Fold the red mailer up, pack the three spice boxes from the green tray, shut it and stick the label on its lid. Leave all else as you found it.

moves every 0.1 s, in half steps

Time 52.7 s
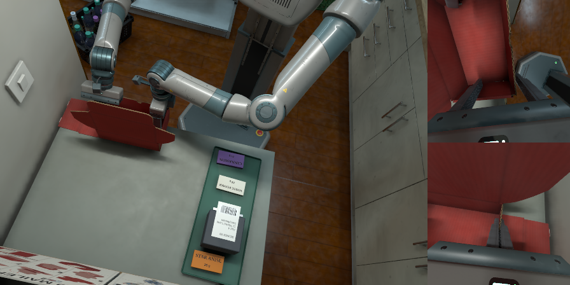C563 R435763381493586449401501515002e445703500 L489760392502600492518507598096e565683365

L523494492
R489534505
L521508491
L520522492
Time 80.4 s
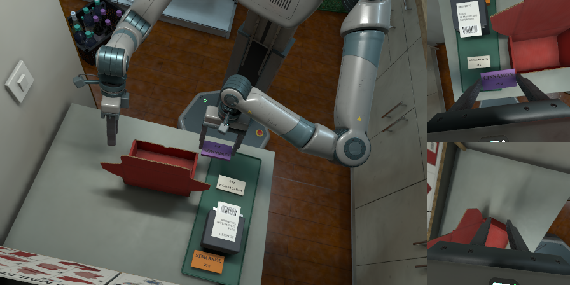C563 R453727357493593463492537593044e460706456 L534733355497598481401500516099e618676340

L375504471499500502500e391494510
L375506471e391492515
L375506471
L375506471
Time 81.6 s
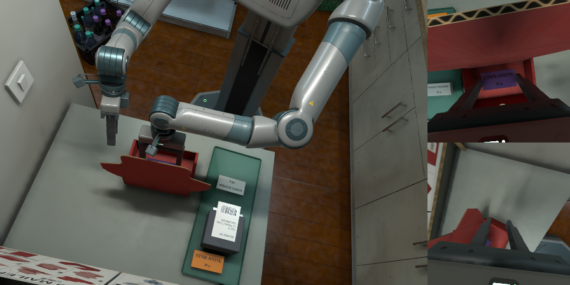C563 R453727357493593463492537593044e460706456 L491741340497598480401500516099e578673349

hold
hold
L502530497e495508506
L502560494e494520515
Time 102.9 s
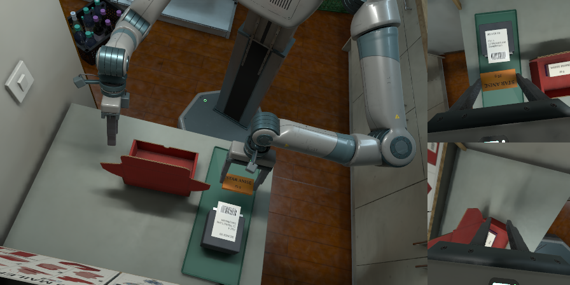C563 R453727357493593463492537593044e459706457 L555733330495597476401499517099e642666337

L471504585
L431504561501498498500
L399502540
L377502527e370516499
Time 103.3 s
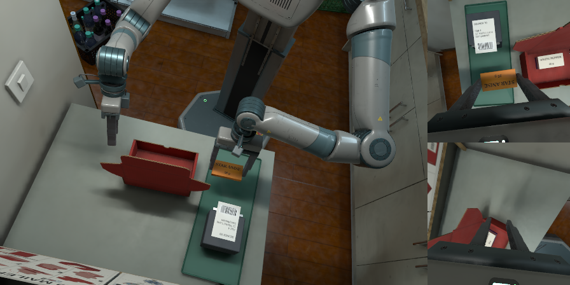C563 R453727357493593463492537593044e459706457 L543734339496597477401500516099e632671338

L369500521e364510503
L365500519e364506510
L365500519499498502500e364506517
L365500516e366502524
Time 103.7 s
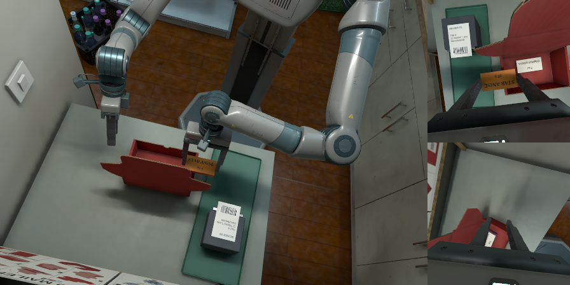C563 R453727357493593463492537593044e459706457 L521735342497597477401500515099e609672339

L367500517e367498530
L367500517e370494536
L372504513e376492541
L395524495500498503500e400498539
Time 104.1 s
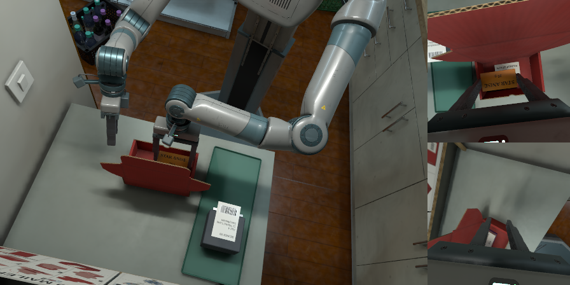C563 R453727357493593463492537593044e459706457 L498735344497597477401501515099e587672345

L425544478
L460542473
L486526482499500502500
hold
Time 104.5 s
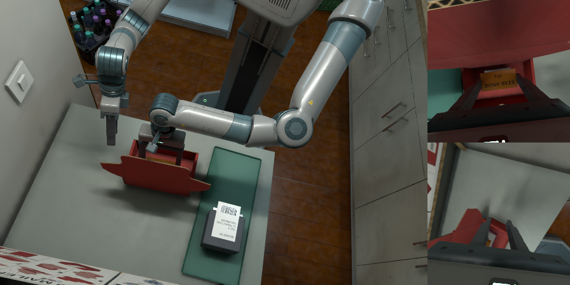C563 R452727357493593463492537593044e459706457 L491742341497597477401500514099e578673349

hold
hold
hold
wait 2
L506496499
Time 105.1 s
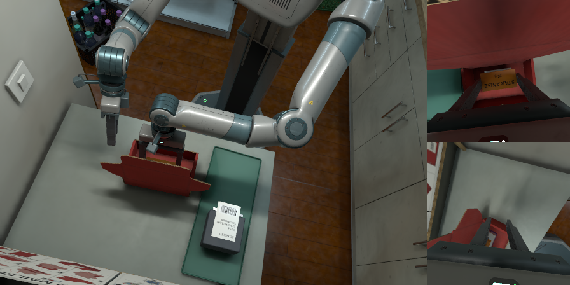C563 R453727357493593463492537593044e459706457 L491742341497597477401500514099e578673349

hold
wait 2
R503498500
hold
hold
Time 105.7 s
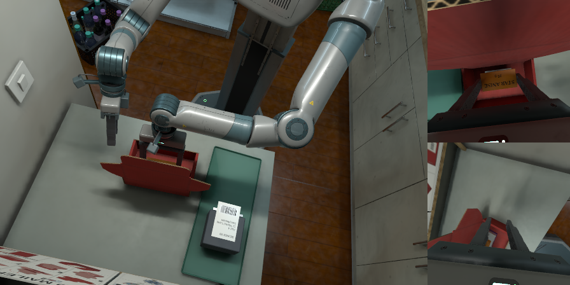C563 R453727357493593463492537593044e459706457 L491742340497597477401500514099e578673349

L502520497
L502544494500502500500
L504560495
L502558497
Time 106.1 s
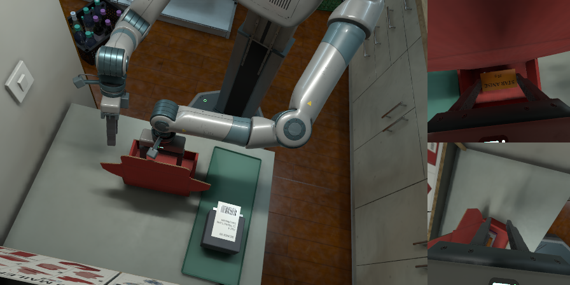C563 R453727357493593463492537593044e459706457 L491749339497597477401500515099e578675350

L503546500
L502534501499500502511
hold
hold
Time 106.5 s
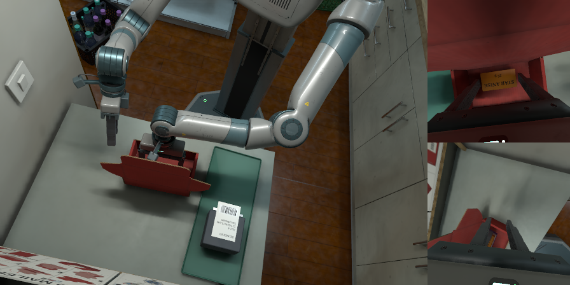C563 R453727357493593463492537593044e459706457 L491754339496597477401500515110e578678352

hold
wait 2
L505470504
L505438511e500472483
L508410526500502500500e503462475
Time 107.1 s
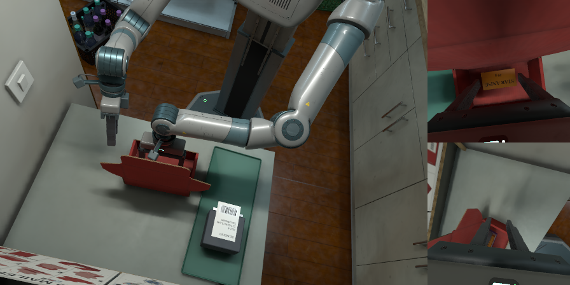C563 R453727357493593463492537593044e459706457 L491751340496597477401500515110e579677351

L516402539500504500500
L535416537499514502500
L554436522499524502487
L574460504496536502500
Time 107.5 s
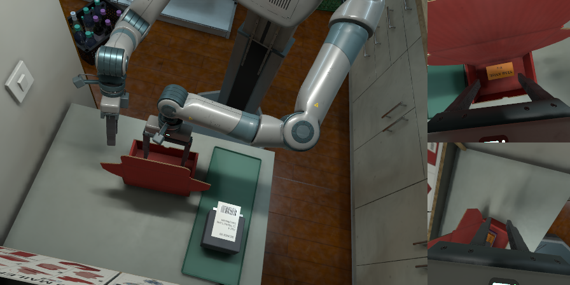C563 R453727357493593463492537593044e459706457 L494738345494597476402499519110e584672346

L584474494496542502479
L589482490495546504500
R500494497503502500500 L589484490495546504484e613480463
R480484470507510497500 L589486490495546504500e615476467
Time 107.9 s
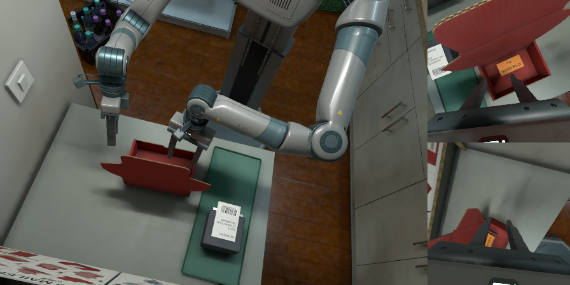C563 R453727357493593463492537593044e459706456 L509733344485596476411498545065e601670339

R457472439512518497504 L587484492495546504485
R441462415515524496500 L589484490496546505500
R438458408516526495505 L589484490496546505484
R452462420516524495500 L589484490495546504500
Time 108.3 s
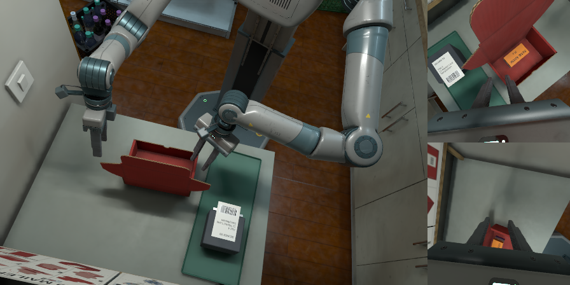C563 R444723345492595471504529596053e459695440 L524731342477595478426497567034e622666335

R473470436514518495500 L587484492495546504484
R498480452512512497500 L581484490495546504500
R520486462510508497500 L574484487493546503488
R553490472507504497500 L555486478492546504500
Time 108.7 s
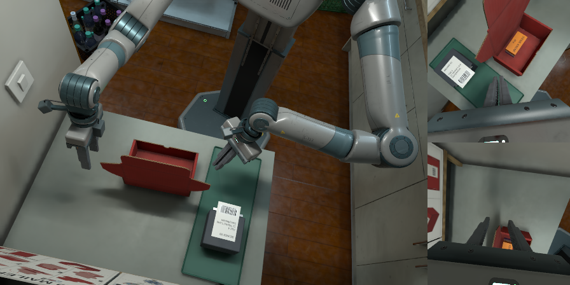C563 R442719335493598480514521597053e461684427 L537728340469593482447499585002e641661335

R582494478 L538488468489546505495e569462503
R603498484 L518492459486546505500
R609498485 L504494451485544507500
R611498487 L492494447484544505500
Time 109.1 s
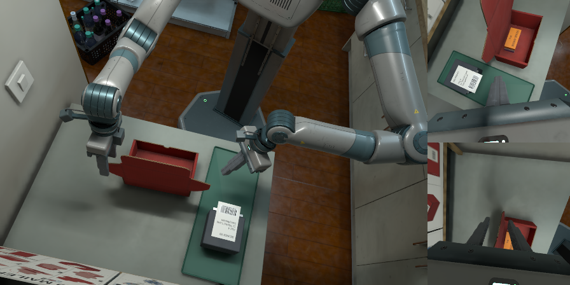C563 R457718331493598481514519597053e469686422 L542727333462591485471504596000e652655336

R606498490 L490494446484544505500
R584496504501500496500e534514490 L488494445484544505500
R556496518500500493471 L488494445484544505500
R526498526 L487494446483544507500
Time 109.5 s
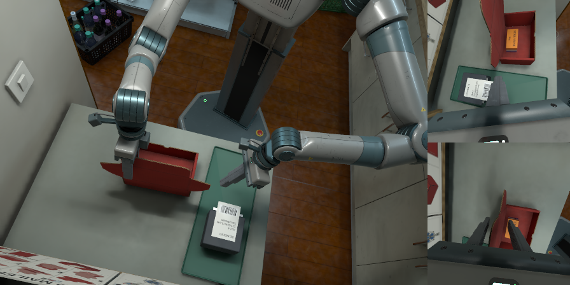C563 R472718330494598482515519597052e475689420 L540727323456589488496512599000e654652336

R511500523499498494465 L486494451484542505500
R504498518 L491494464488528506500
R502498514498500499494 L494494481493516503500
R502500514
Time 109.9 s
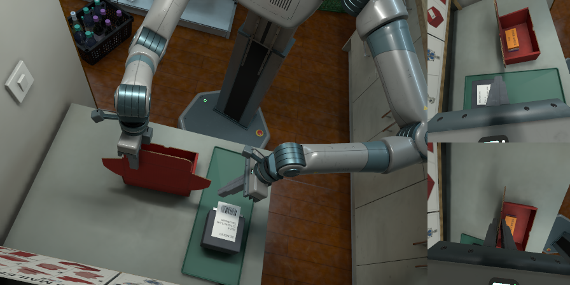C563 R474718333497598481515519597011e475691422 L539726316451587490514519597000e655651335

R502500514500500500489
R499500514 L499498504
R499498512
hold
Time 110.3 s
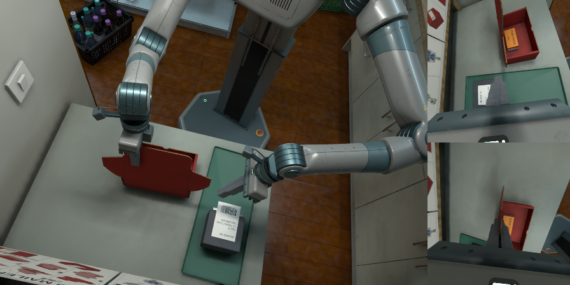C563 R474718335497598481515519597003e475692423 L539726316451587490515519597000e654651335

R500498507
hold
hold
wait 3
R498500506 L498498506
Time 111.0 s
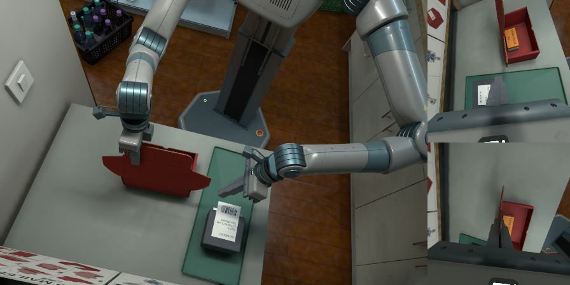C563 R474718335497598481515519597003e475692423 L539726316451587490515519597000e654651335

R497500508 L497498508
hold
hold
R498498503
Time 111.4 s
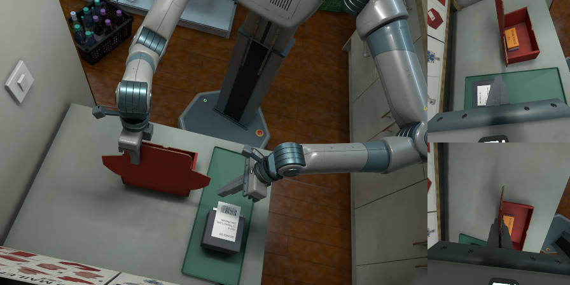C563 R474719336497598481515519597003e475693424 L538726317451587490515519597000e654651335

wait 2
L459500515
L423504528e427514484
L411506544499500502500e417520485
L426508550499500504511e437520491
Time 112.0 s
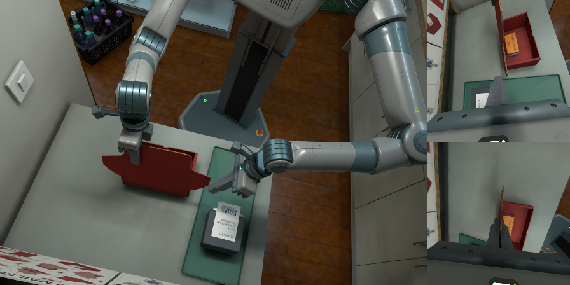C563 R473719336497598482515519597003e475692424 L529727320451586491515519597000e646653334

L446508554501502513500
L454506553502504521538
L452504549503506530500
L445504542504508535516
